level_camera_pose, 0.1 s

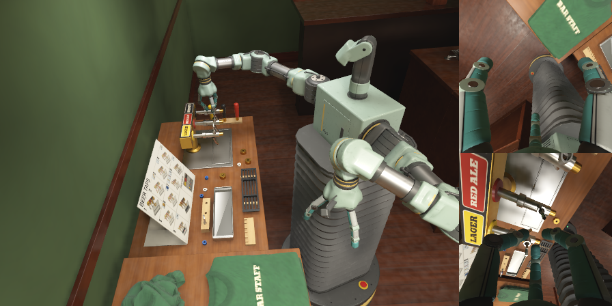R -171 913 1439, 6 100 -2, 99 -6 -12, 25, tips 0 -21 146, 18 10 147, -18 10 147. L 239 753 572, 0 100 0, -98 0 21, 142, tips 0 82 147, 71 -41 147, -71 -41 147. Base. Camera 1204, -5 65 76, 100 8 0
R457728610506600498599494488025t500500500i500500500m500500500 L560688393500600500402500521142t500500500i500500500m500500500 B500500500

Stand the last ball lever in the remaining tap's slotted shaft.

R457728593505600498599495487025
